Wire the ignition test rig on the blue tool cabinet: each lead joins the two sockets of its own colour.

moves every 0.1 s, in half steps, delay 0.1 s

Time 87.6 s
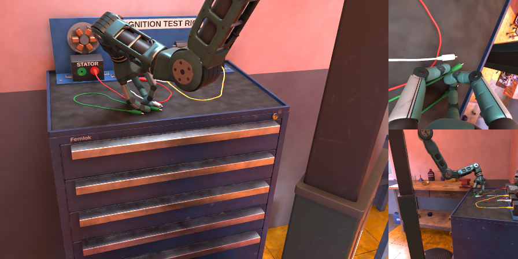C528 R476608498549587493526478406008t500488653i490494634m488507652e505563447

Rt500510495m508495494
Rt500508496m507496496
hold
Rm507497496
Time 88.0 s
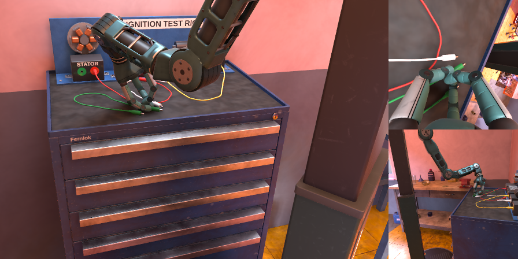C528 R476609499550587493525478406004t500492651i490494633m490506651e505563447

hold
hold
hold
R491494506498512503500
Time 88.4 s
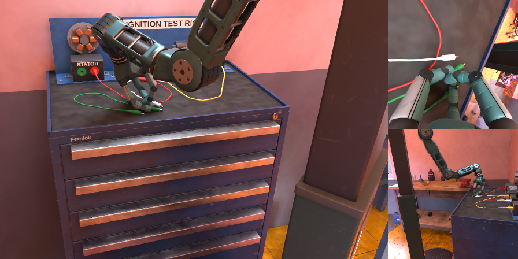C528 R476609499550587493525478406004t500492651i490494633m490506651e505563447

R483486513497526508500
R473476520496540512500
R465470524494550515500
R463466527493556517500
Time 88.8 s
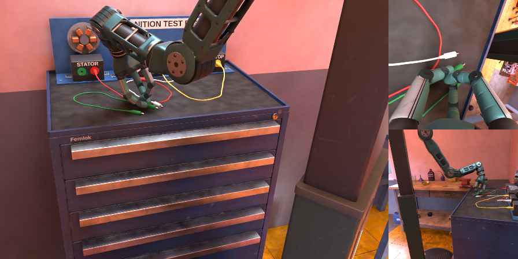C528 R471605501540589480505476403004t500492651i490494633m490506651e498557456

R464468525494558515500
R464472525494558515500
R462478524494556515500
R462482524495556516500
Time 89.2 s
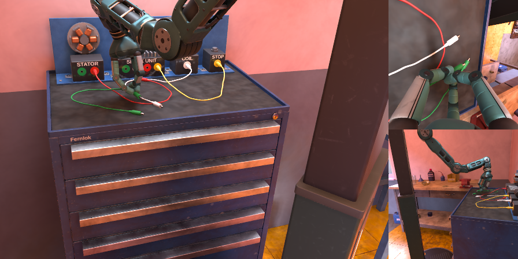C528 R462599506517591462467469411004t500492651i490494633m490506651e493548467

R465486524496558515500
R465488524495558514500
R463492523495558514500
R463496523495558514500
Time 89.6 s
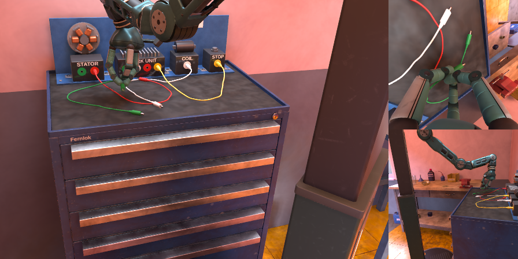C528 R453596511489590458436461434004t500492651i490494633m490506651e492542475

R465498521494558511500
R466498519494558511500
R466500519494558511500
R467502518493558510500
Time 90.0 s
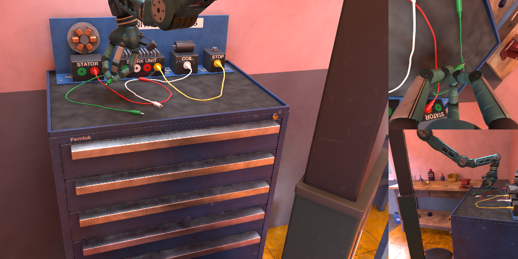C528 R445596516464586465418453469004t500492651i490494633m490506651e492538479

R470502517494558508500
R470502517492560507500
R469502515491560506500
R471500516491558506500
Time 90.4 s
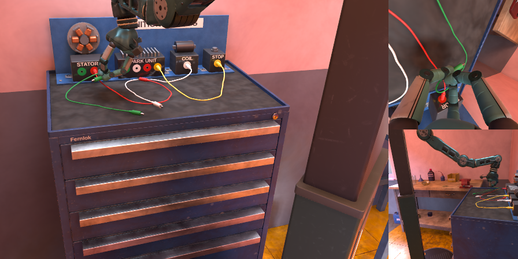C528 R438596520446582480416447510004t500492651i490494633m490506651e493538480

R472502514491558506500
R475502514489558504500
R476502512489558502500
R477500511489560502500
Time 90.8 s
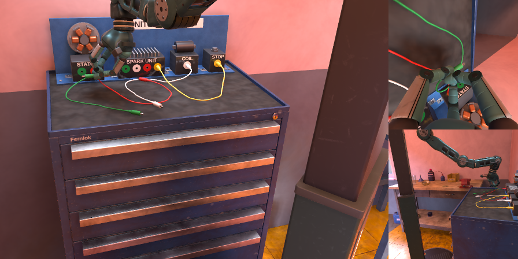C528 R431596524439580500430447548004t500493651i490494633m490506651e493539479

R478500509489560502500
R480502510489558502500
R480502510488558503500
R484502508488558503500
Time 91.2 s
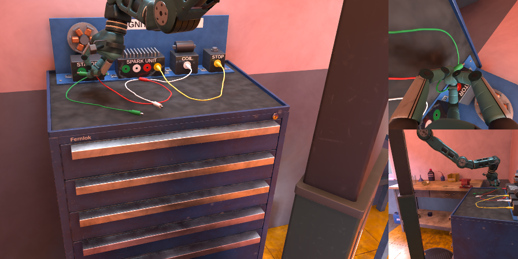C528 R427596526443580520459452578004t500493651i490494633m490506651e493541477

R485502506487558500500
R485500506486558502500
R488500506488558503500
R491502506488558503500
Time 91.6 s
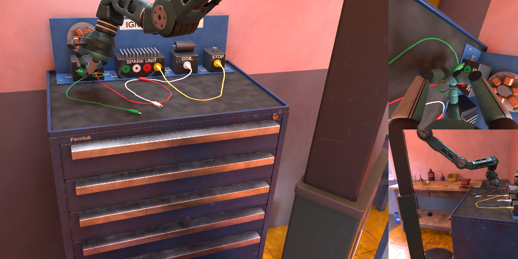C528 R423597528454582535498460592004t500493651i490494633m490506651e492543474

R489502504486558505500
R491502506486558505500
R492502504486556505500
R494508505489546504500
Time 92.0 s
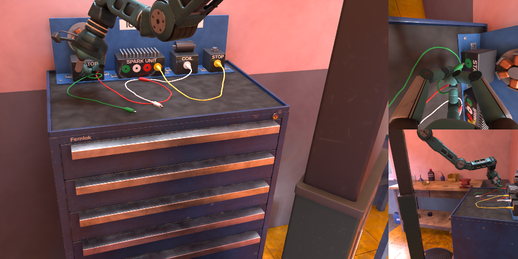C528 R422597530469585543540470587004t500493651i490494633m490506651e491544472

R494514508493532502500
R496516509496516502500
R498516506
R500510503
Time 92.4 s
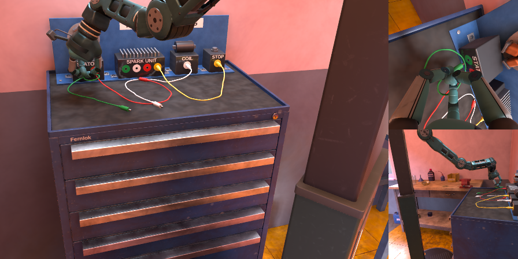C528 R421600531477587544557475578004t500493651i490494633m490506650e490542472

hold
hold
R500500500
hold
Rm511494495
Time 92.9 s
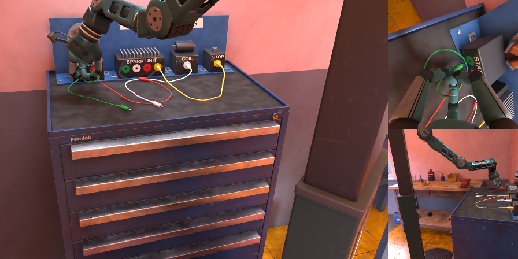C528 R421601532476586544557475579004t500493651i490494633m490506650e490542472

R502500501500502500500t500518488m516491489
hold
hold
Rt500516490m514492490
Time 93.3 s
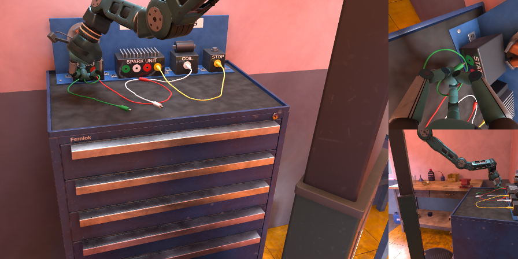C528 R421601532477586545557475578002t500494650i490494633m491505650e490543472

hold
hold
hold
hold
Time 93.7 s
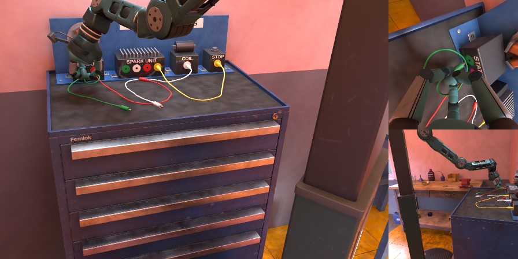C528 R421601532477586545557475578002t500494650i490494633m491505650e490543472

hold
R499500502499502504500
R498498506496504509500
R498498509495506514500
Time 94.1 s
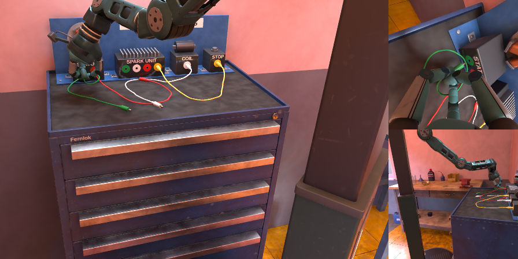C528 R421601532475586544559478577002t500494650i490494633m491505650e491543473

R498498506495506514500
R499500502497504508500
R499500502
hold
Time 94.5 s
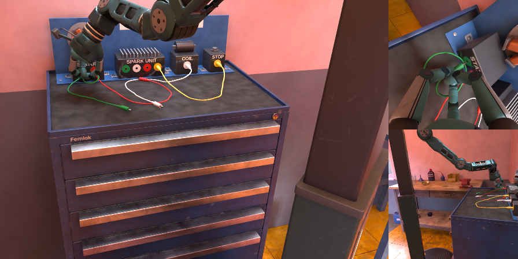C528 R420601533471586543563484576002t500494650i490494633m491505650e492543473

hold
hold
R503500500498498506500
R504500501497496510500
